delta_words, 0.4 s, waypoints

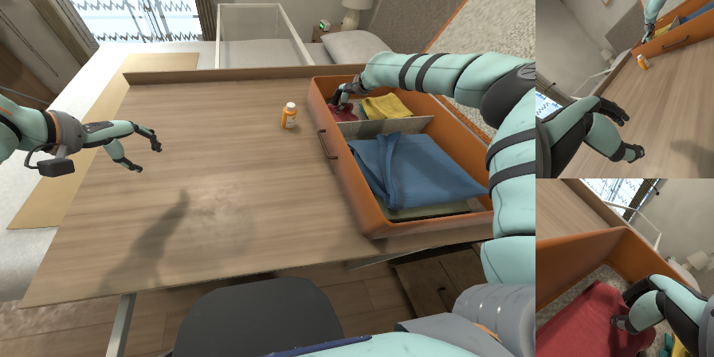R 264 402 575, -10 99 -5, -14 4 99, 18, tips 13 24 104, 18 55 105, 3 55 105. L -251 304 249, 17 99 4, -39 10 -91, 44, tips 12 -11 105, 18 -67 105, 4 -68 105. Base. Head -9 46. Camera 427, 2 84 55, 100 -3 0

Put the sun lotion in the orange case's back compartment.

R up 1 near 5 tipaway 0 open 16t500491500i500508500m500508500 L close 1t500500500i500500500m500500500 B500500500
